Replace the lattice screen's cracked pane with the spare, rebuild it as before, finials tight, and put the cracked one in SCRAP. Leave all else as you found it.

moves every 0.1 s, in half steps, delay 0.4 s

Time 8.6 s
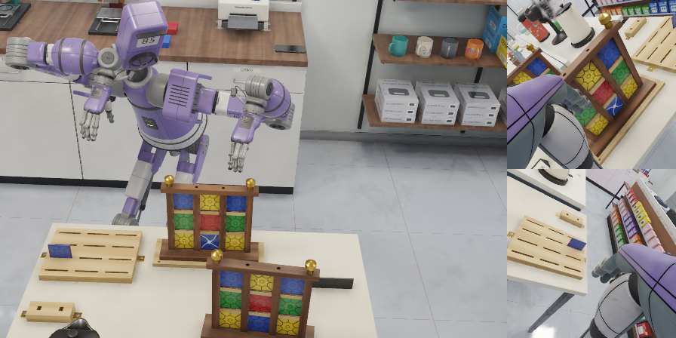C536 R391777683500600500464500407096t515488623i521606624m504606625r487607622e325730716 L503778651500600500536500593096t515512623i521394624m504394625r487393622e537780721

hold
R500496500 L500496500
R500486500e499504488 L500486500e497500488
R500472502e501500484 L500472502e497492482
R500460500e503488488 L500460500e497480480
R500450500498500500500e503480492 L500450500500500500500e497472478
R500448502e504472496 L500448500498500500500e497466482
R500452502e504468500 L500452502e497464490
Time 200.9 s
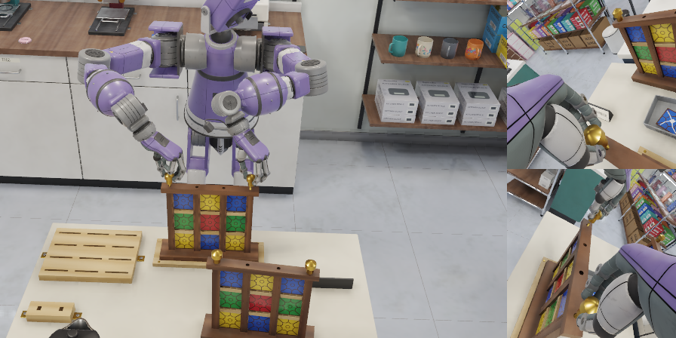C536 R454767611500600500596500473019t516530624i523562625m506566625r490543556e392720677 L512767610500600500418500557020t515470624i524435626m506436625r489457556e554715666

hold
R498500504 L500504502
R498500506 L498508504
R498500504 L498508504t501480494i498513496m500508497
R500502502
L500504500
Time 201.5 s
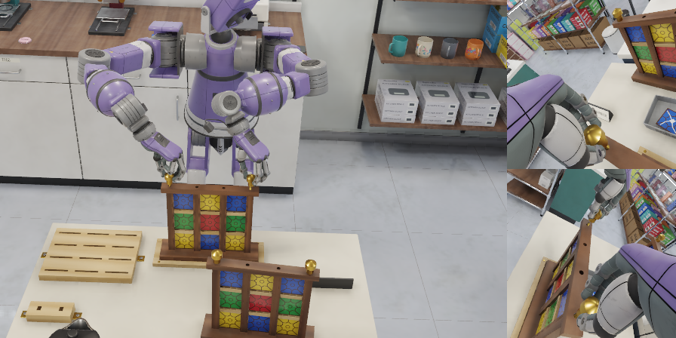C536 R454767610500600500596500473019t516530624i524562625m506566625r490543556e392720677 L512767610500600500418500557020t515470624i524435626m506436625r489457556e554715666

R500504500 L500504500
R500504500 L500504500
R500504500
R500504500t499521493i499494498m499487494 L500504500
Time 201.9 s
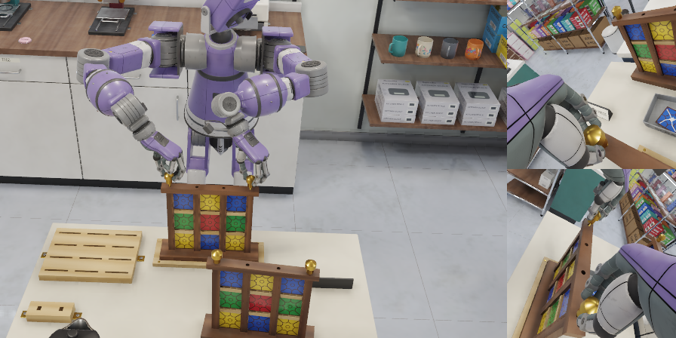C536 R454767611500600500596500473019t516530624i524562625m506566625r490543556e391720678 L512768611500600500418500558020t514470624i524435625m506436625r489457556e554716666

L500506500
R500500500 L500500500
hold
Lt504480493
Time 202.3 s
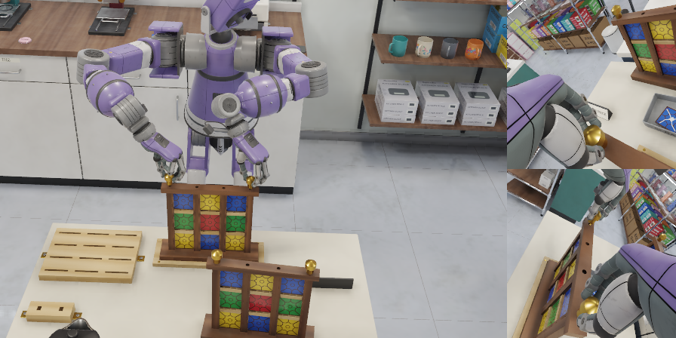C536 R454768611500600500596500473019t516530624i524562625m506566625r490543556e391720677 L512769611500600500418500557020t513470624i524435625m506436625r489457556e554716666

hold
L500500500
hold
hold
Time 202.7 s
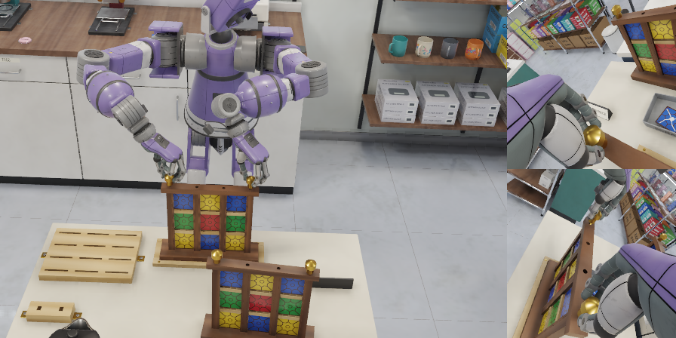C536 R454769611500600500596500473019t515530624i524562625m505566625r490543556e391720677 L512769611500600500418500557020t513471624i524435625m506436625r489457556e554717666

hold
hold
hold
L500502500
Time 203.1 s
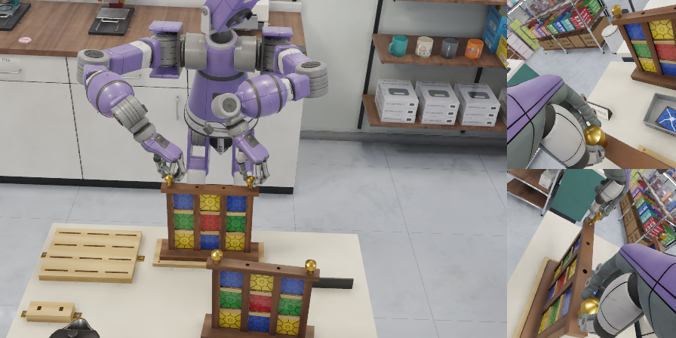C536 R454768611500600500596500473019t515530624i524562625m505566625r490543556e391720677 L512769611500600500418500557020t514470624i524435625m506436625r489457556e554717666

L500504500
hold
L500506500
hold
L500500500
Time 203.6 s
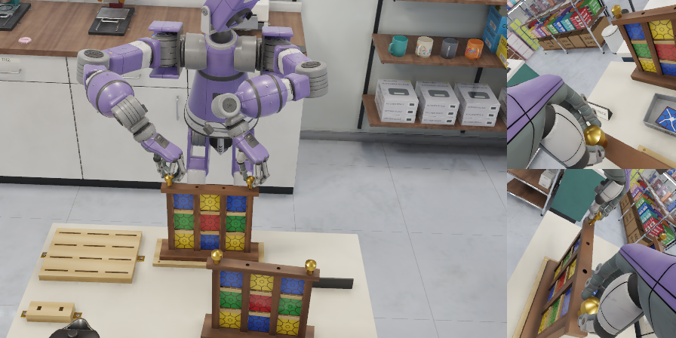C536 R454768611500600500596500473019t515530624i524562625m505566625r490543556e391720677 L512769611500600500418500557020t514470624i524435625m506436625r489457556e554717666

hold
hold
hold
hold
hold
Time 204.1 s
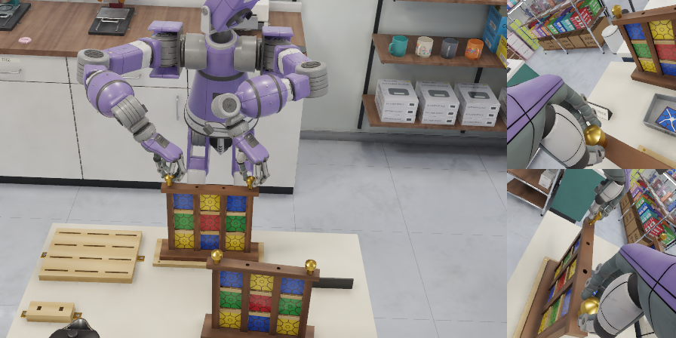C536 R454768612500600500596500473019t515530624i524562625m505566625r490543556e391720677 L512769611500600500418500557020t514470624i524435625m506436625r489457556e554717666

L500496500
L500492500
hold
hold
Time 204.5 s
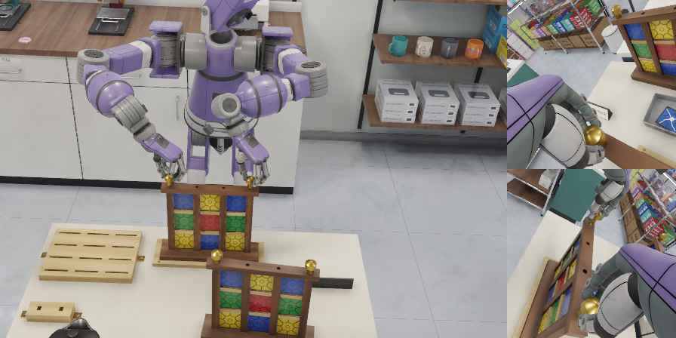C536 R454768611500600500596500473019t515530624i524562625m505566625r490543556e391720677 L512769611500600500418500557020t514470624i524435625m506436625r489457556e554717666

hold
hold
L498498500
L498500500
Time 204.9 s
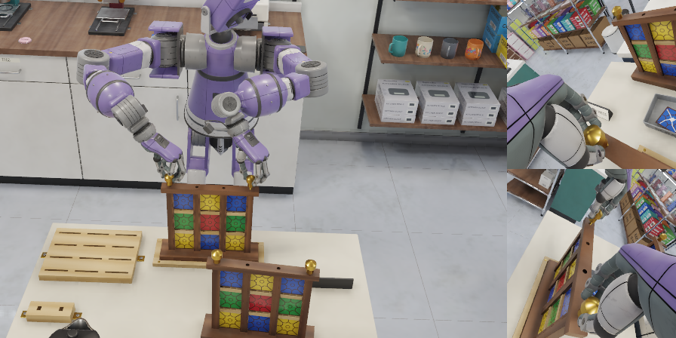C536 R454768611500600500596500473019t515530624i524562625m505566625r490543556e391720677 L512768611500600500418500557020t514470624i524435625m506436625r489457556e554716666

hold
L500504500t504480494
L500504500
L500504500
L500504500
L500504500
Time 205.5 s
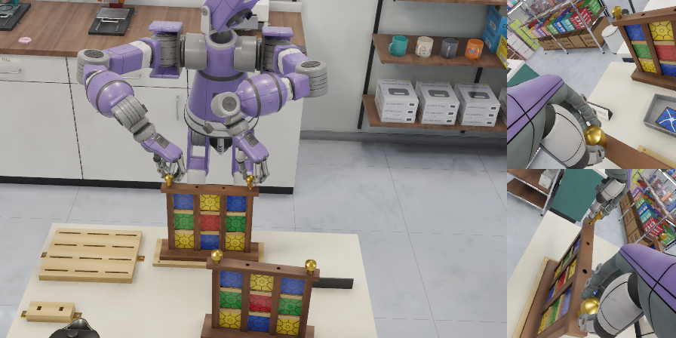C536 R454768611500600500596500473019t515530624i524562625m505566625r490543556e391720677 L511768611500600500418500557020t514470624i524435625m506436625r489457556e554716666

L500504500
L500506500
L500500500
hold
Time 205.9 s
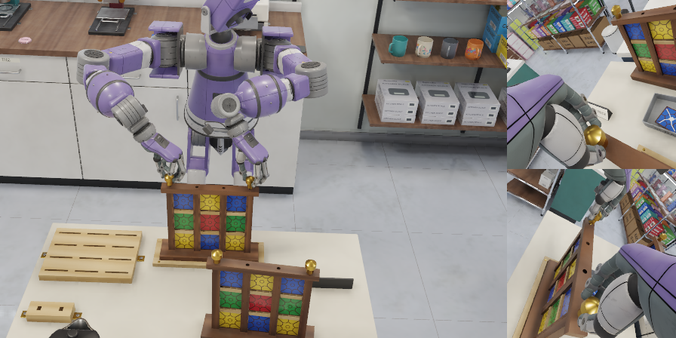C536 R454768611500600500596500473019t515530624i524562625m505566625r490543556e391720677 L511769611500600500418500557020t515471624i524435625m506436625r489457556e554717666

hold
hold
hold
Rm501486493
L500498500
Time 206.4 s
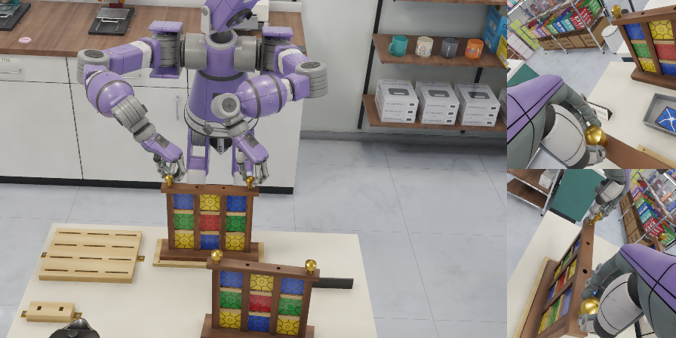C536 R454769611500600500596500473019t515530624i524562625m505566625r490543556e391720677 L511769611500600500418500557020t515471624i524435625m506436625r489457556e554717666

L500496500
L500494500
L500494500
hold
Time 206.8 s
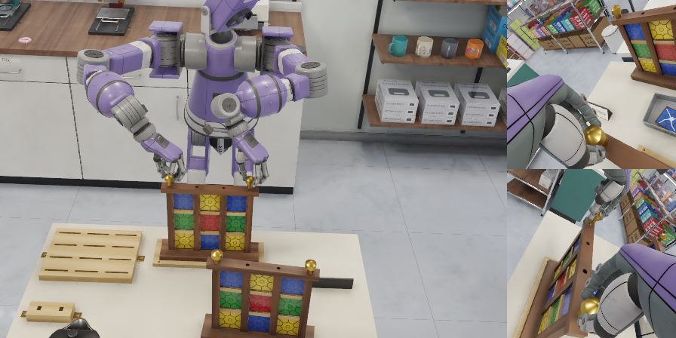C536 R454768611500600500596500473019t515530624i524562625m506566625r490543556e391720677 L511769611500600500418500557020t515471624i524435625m506436625r489457556e554717666

hold
hold
L500500498
hold
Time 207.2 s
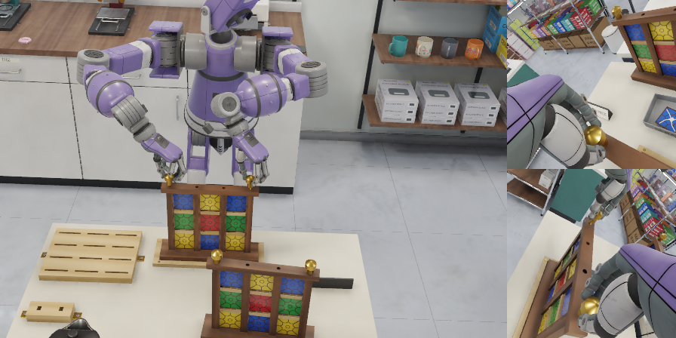C536 R454768611500600500596500473019t514530624i524561625m507566625r490543556e391720677 L511768611500600500418500557020t515471624i524435625m506436625r489457556e554716666

hold
L502502500
L502504500
L500504500
L500504500
